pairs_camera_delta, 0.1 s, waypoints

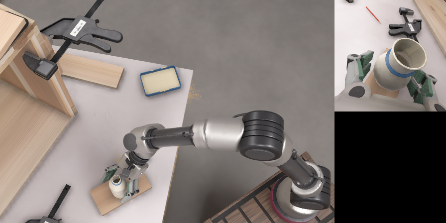R -173 262 1379, -51 74 44, -69 -66 31, 90. Camera 1439, 0 -42 -91

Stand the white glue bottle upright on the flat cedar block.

position x=+3 y=-4 z=-1 rotation rx=-0.1 ry=+0.1 rz=+0.2 grip=+1
